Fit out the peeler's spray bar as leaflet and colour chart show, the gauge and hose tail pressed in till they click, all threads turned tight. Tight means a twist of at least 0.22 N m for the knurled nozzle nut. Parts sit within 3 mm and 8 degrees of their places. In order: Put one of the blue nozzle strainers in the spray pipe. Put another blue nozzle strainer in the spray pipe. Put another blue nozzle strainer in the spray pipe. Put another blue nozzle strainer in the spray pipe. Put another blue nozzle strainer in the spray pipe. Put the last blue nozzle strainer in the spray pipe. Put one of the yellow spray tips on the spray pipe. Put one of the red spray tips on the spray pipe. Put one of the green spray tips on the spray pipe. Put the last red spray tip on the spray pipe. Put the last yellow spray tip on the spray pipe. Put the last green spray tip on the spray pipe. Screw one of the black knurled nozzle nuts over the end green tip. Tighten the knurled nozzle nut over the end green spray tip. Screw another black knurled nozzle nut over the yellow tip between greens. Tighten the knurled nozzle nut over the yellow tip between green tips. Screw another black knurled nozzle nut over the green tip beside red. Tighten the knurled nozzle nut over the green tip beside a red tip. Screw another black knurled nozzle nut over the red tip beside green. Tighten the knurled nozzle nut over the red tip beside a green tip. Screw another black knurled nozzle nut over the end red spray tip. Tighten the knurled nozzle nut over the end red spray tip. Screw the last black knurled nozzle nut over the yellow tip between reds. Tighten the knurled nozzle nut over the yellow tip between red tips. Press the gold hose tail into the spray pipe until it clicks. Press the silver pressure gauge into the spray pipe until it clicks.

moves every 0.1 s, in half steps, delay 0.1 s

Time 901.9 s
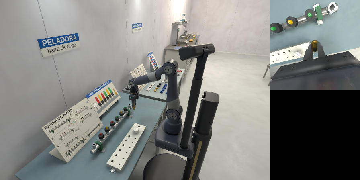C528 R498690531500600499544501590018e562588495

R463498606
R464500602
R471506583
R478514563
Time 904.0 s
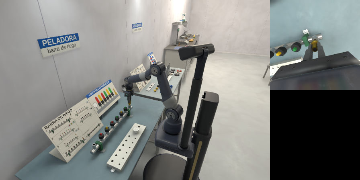C528 R488700559500600500544500590018e544597514

R502522500
R502516499
R502512499
R502518499
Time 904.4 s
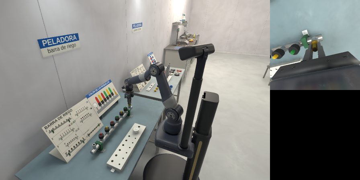C528 R488703559500600500544500590018e542598515

R502524499
R502528499
R502530499
hold
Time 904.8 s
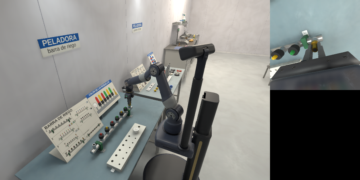C528 R488704559499600500544500590018e542598515

hold
R502520500
R502512499
R502504499
R502498499
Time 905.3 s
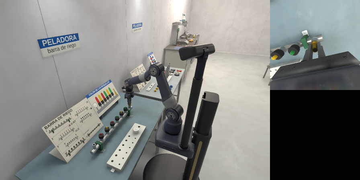C528 R488704559500600500544500590018e542599515

R502494500
R502492500
hold
R502490500
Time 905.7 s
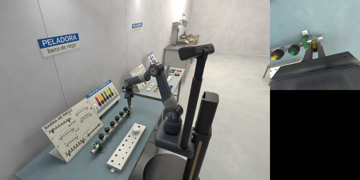C528 R488704559500600500544500590018e542599515

hold
hold
R502494500
R502498500500500500518
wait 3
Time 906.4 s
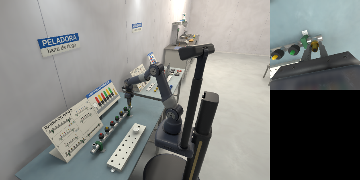C528 R488704560500600500544500590032e542598515

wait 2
R502500499
R502496499
R502476499
R502456499500500500530
